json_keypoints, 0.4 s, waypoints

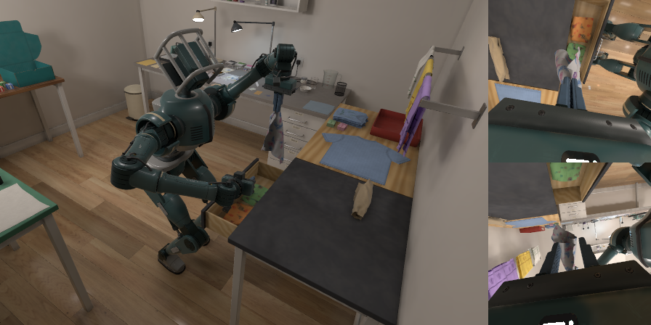R 439 -153 936, -13 93 -34, -98 -17 -6, 36. L 436 58 1147, 0 1 -100, -100 2 0, 2. Base. Camera 826 -914 1592, -39 73 -57, 86 51 6
{"right": {"points": [455.0, -264.6, 977.0, 466.2, -148.4, 937.7, 411.5, -157.5, 934.2]}, "left": {"points": [436.4, 57.3, 1267.4, 424.8, 58.5, 1147.4, 447.0, 58.1, 1147.3]}, "base": [0.0, 0.0, 0.000]}

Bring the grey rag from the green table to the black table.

{"right": {"points": [440.2, -250.2, 957.9, 468.3, -132.8, 933.7, 412.8, -132.7, 933.1]}, "left": {"points": [436.5, 57.2, 1267.3, 426.1, 58.5, 1147.3, 446.1, 58.2, 1147.2]}, "base": [-0.1, 0.0, 0.000]}
